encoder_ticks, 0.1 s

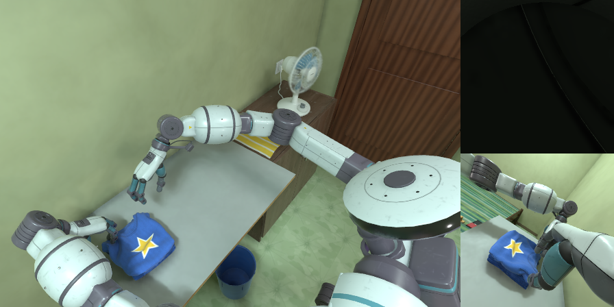R joints 130 17 -80 70 -64 62 144, 848 156 191, 1 18 -98, 9 98 18, 56, tips 21 20 153, 30 96 155, 6 96 154. L joints 116 35 -55 43 100 -103 -85, 907 362 79, 0 1 -100, 10 99 1, 46, tips 22 -25 153, 30 -91 154, 6 -91 154. Torso joints 287. Camera 267 518 970, 40 -61 -69, -84 -54 0
3522,2245,1137,2839,1321,2751,3682,56,21,20,153,30,96,155,6,96,154,3373,2441,1419,2532,3187,877,1086,46,22,-25,153,30,-91,154,6,-91,154,287

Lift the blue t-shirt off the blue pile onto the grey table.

3522,2245,1136,2839,1321,2751,3682,55,21,20,153,30,96,155,6,96,154,3367,2442,1420,2534,3186,881,1084,45,22,-25,153,30,-91,154,6,-91,154,287
